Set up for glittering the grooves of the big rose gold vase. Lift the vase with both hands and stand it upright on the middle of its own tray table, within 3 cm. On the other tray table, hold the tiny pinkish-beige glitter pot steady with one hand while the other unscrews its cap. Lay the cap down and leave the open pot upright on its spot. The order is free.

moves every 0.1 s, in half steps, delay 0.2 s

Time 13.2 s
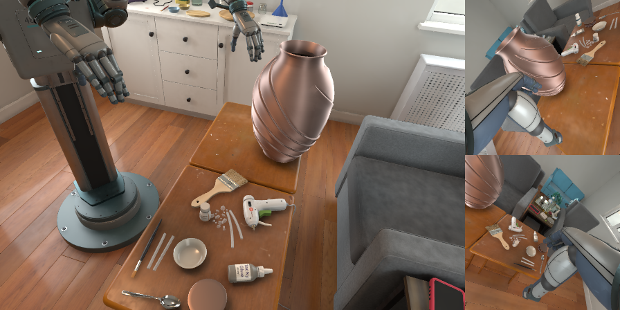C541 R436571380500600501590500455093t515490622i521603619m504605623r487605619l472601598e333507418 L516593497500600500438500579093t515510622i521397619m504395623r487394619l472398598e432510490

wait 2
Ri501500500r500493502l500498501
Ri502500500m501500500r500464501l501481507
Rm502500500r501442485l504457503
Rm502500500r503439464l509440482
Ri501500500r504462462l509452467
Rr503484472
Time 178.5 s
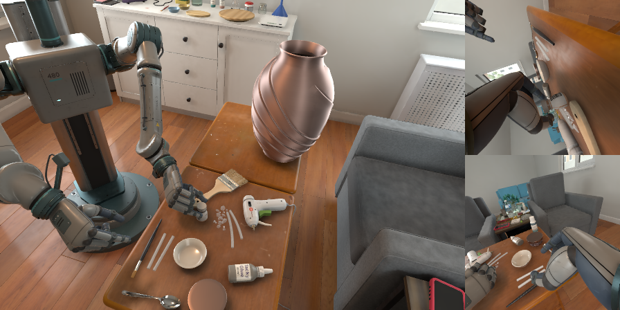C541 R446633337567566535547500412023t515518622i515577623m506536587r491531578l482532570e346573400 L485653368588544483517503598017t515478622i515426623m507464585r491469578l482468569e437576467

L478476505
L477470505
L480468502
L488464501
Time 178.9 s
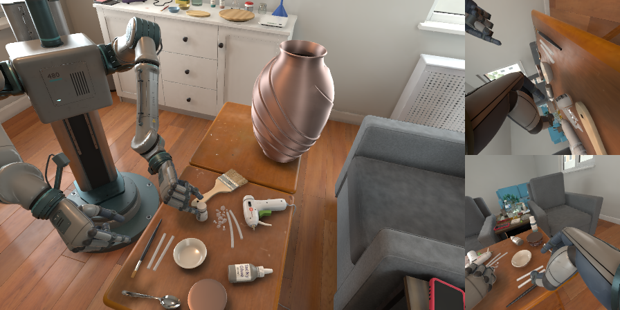C541 R446633337567566535547500412023t515518622i515577623m506536587r491531578l482532570e346573400 L483650369588544483517503598017t515478622i515427623m507464586r491468578l482468570e436573469

L494466501
L498476502
L500486500
hold
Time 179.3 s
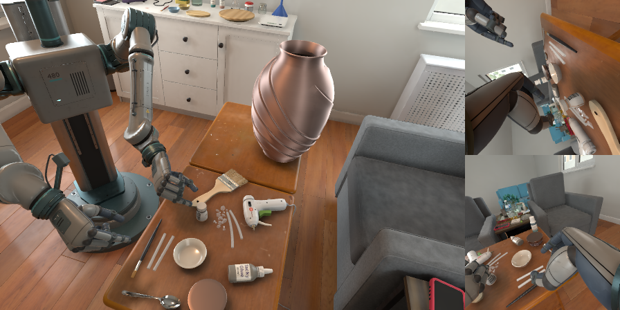C541 R446633337567566535547500412023t515518622i515577623m506536587r491531578l482532570e346573400 L479641369588544483517503598017t515478622i515427623m507464586r491468578l482468570e433568471

hold
hold
L500500500498500500500
L497500495496502503500
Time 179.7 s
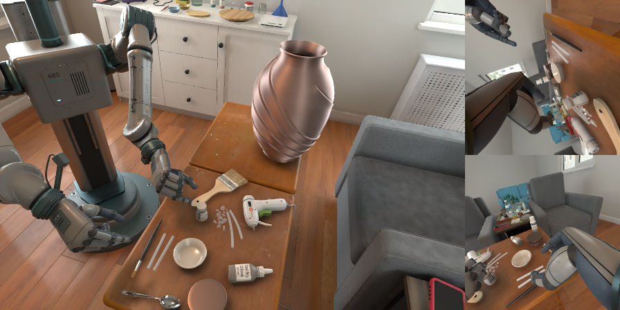C541 R446633337567566535547500412023t515518622i515577623m506536587r491531578l482532570e346573400 L479640369588544483517503598017t515478622i515427623m507464586r491468578l482468570e432567471

L493500485493504508500
L486498474491508514500e508508500
L478496466486510521500e510510500
L473494457483512528500e514514499
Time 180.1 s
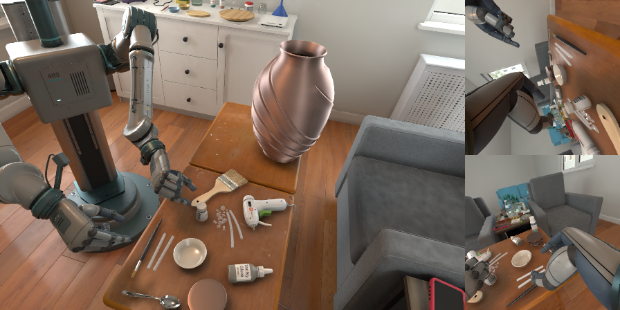C541 R446633337567566535547500412023t515518622i515577623m506536587r491531578l482532570e346573400 L478640367586547480519507598017t515478622i515427623m507464586r491468578l482468570e433567472

L470492453481514535500e518516500
L469488451480514541500e523520501
L469484451481516545500m500500501e525524503
L472482455484516548500e528526504
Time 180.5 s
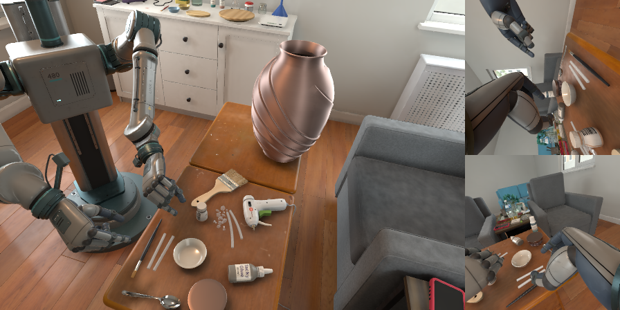C541 R446633337567566535547500412023t515518622i515577623m506536587r491531578l482532570e347573400 L471639357571561466524524594017t515478622i515427623m507464586r491468578l482468570e436570471

L476480462486514552500e529528504
L484480473489512555500e532532506
L492480483493508557500
L505484493499504555500
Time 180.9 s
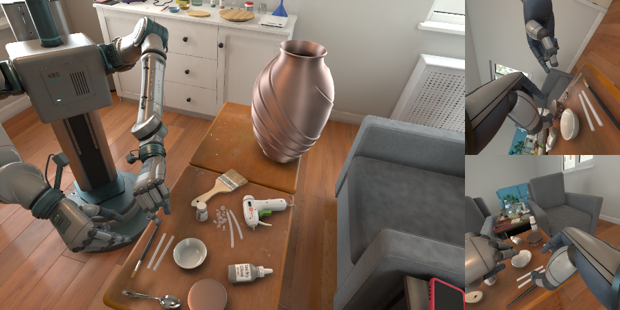C541 R446633337567566535547500412023t515518622i515577623m506536587r491531578l482532570e346573400 L464635348541578452521543588017t515478622i515427623m507464587r491468578l482468570e441575471

L517488503503502554500e530538508
L530494514509498553500e531540512
L542500526515492550500e527536513
L548504533516488548500e523530512
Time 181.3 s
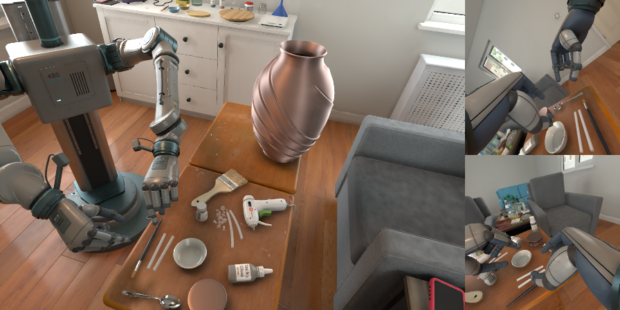C541 R446633337567566535547500412023t515518622i515577623m506536587r491531578l482532570e346573400 L465633347505588452504548588017t515478622i515427623m507464587r491468578l482468570e447582473

L553510538520484545500e521532512
L558514543521480541500e521530512
L561520546522478536500e517526511
L557520547521478532500e514522509
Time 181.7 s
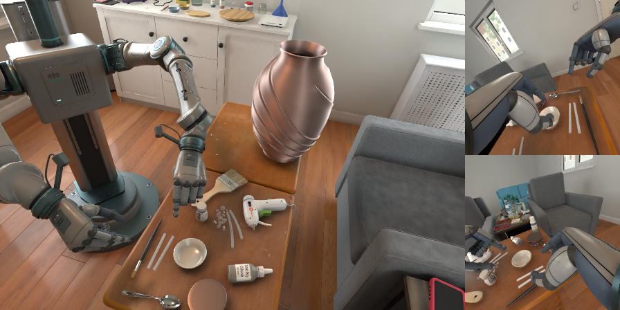C541 R446633337567566535547500412023t515518622i515577623m506536587r491531578l482532570e346573400 L473633354481590461483536592017t515478622i515427623m507464587r491468578l482468570e452589475

L553518546520478528500e512520508
L548518543519480525500e508520509
L540516536516482517500e508514507
L530514528513486512500e505510505
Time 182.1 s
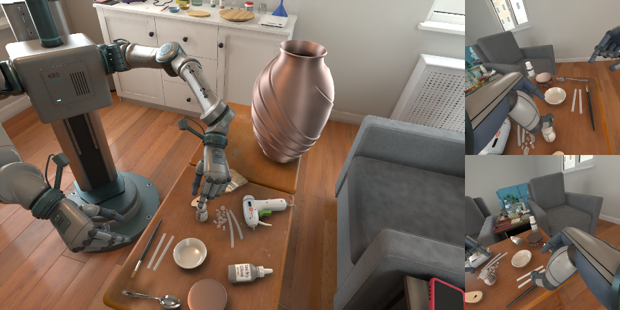C541 R446633337567566535547500412023t515518622i515577623m506536587r491531578l482532570e346573400 L486638366462588472459511591017t515478622i515427623m507464587r491468578l482468570e455595478

L521508520508490509500
L510504510
L502502502500498502500
hold
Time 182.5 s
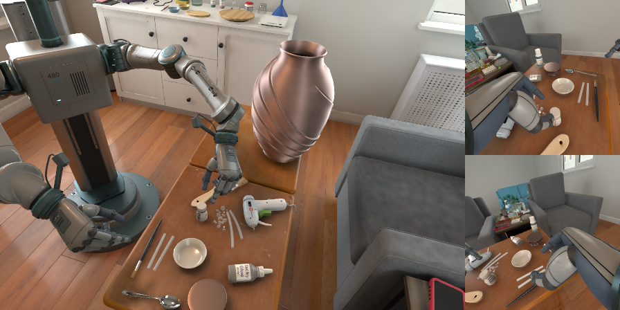C541 R446633337567566535547500412023t515518622i515577623m506536587r491531578l482532570e346573400 L492641371457587475450500587017t515478622i515427623m507464587r491468578l482468570e457597479

hold
hold
R502500502
R509502504500498498500
R525508513497498495500
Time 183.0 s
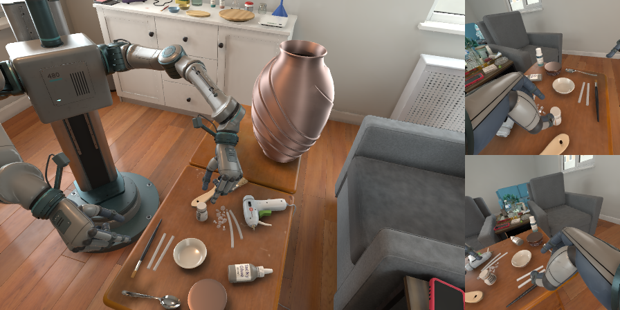C541 R446633337567566535547500412023t515518622i515577623m506536587r491531578l482532570e346573400 L492641371457586475450500587017t515478622i515427623m507464587r491468578l482468570e457597479

R544516524492498491500
R558522533492496489500
R568522541491498488500
R571524544492500489500
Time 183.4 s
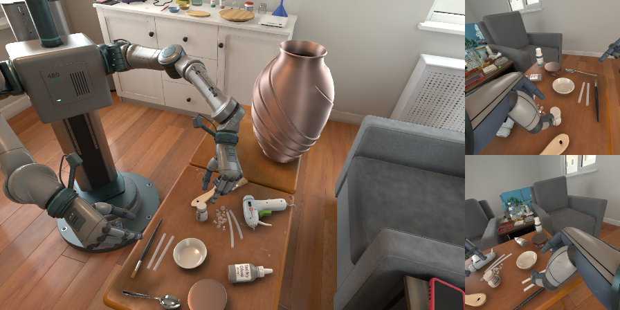C541 R453635340569564534549494413023t515518622i515577623m506536587r491531578l482532570e347575399 L492641371457587475450500587017t515478622i515427623m507464587r491468578l482468570e457597479

R569526547494504491500
R563528546497506495500
R552530542500508500500
R541528538503506504500e502558481
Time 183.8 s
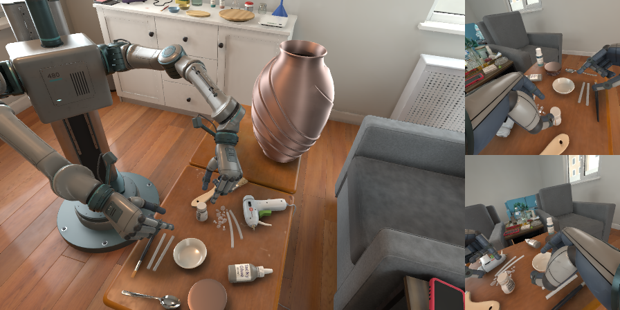C541 R468641350573561531547487413023t515518622i515577623m506536587r491531578l482532570e350584396 L492641371457587475450500587017t515478622i515427623m507464587r491468578l482468570e457597479

R530528537506504507500e503554485
R521526532508502511500e504550489
R512522530510500510500e500540492
R507516523508498509500e499532494
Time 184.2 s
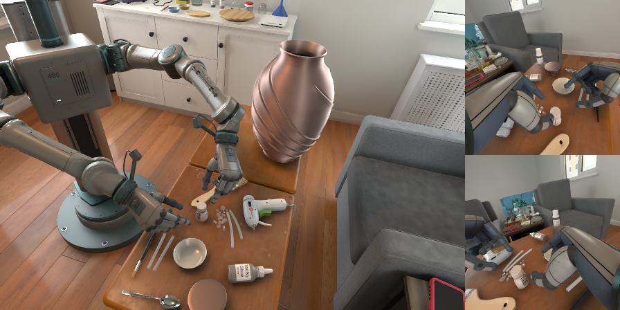C541 R476647359572563530544491411023t515518622i515577623m506536587r491531578l482532570e351596392 L492641371457587475450500587017t515478622i515427623m507464587r491468578l482468570e457597479

R503510516506496507500
R500508510505496505500
R499504506
hold
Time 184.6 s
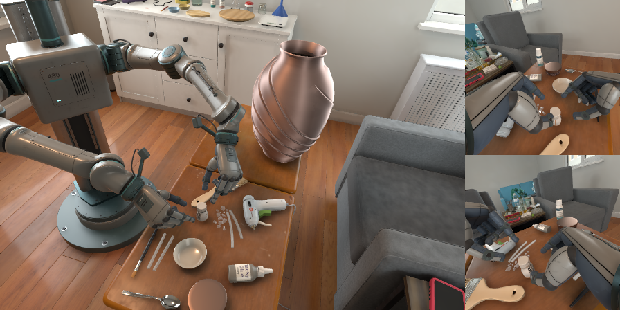C541 R477650364567566535546500411023t515518622i515577623m506536587r491531578l482532570e351603391 L492641371457586475450500587017t515478622i515427623m507464587r491468578l482468570e457597479

hold
hold
R504502501t501502500i500498500 L498504500i500501500
R509508504498500500500 L496510499500502500500
R514518509498500502500t500502500 L493518495500504500500
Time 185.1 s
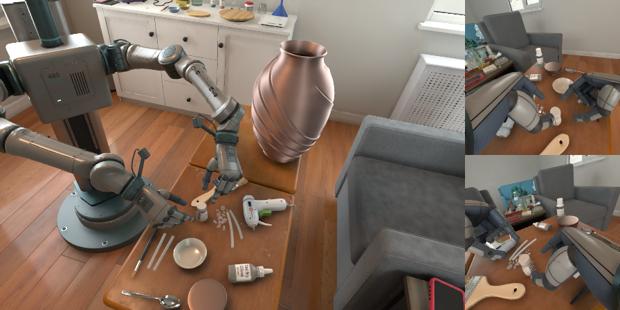C541 R477651364567566536547500412023t515518622i515577623m506536587r491531578l482532570e351603391 L492641371457586475450500587017t515478622i515427623m507464587r491468578l482468570e457597479

R519524510499500504500 L489526494
R521526512 L488526492500504500500
R521524512498502502500 L489526494
R518522508 L489522494500502500500
